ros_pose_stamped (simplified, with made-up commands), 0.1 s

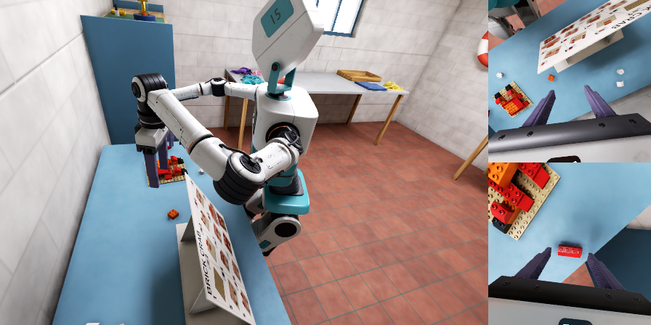R 614 -274 800, 0 0 -100, 83 -55 0, 92. L 419 340 1076, 0 0 -100, 0 100 0, 74. Base. Camera 201 873 1533, -4 -81 -58, -99 -4 12
right_pose: {position: {x: 0.6136, y: -0.2741, z: 0.8004}, orientation: {x: 0.881, y: 0.472, z: 0.001, w: 0.002}}
right_gripper: {position: 0.0924}
left_pose: {position: {x: 0.4187, y: 0.3400, z: 1.0755}, orientation: {x: -0.001, y: 1.000, z: -0.001, w: 0.002}}
left_gripper: {position: 0.0743}
base: {forward: 0.0000, left: 0.0000, turn_left: 0.000}

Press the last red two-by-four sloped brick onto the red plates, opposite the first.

right_pose: {position: {x: 0.6125, y: -0.2750, z: 0.7859}, orientation: {x: 0.880, y: 0.475, z: 0.001, w: 0.002}}
right_gripper: {position: 0.0784}
left_pose: {position: {x: 0.4189, y: 0.3399, z: 1.0754}, orientation: {x: -0.001, y: 1.000, z: -0.001, w: 0.002}}
base: {forward: -0.0001, left: 0.0000, turn_left: 0.000}
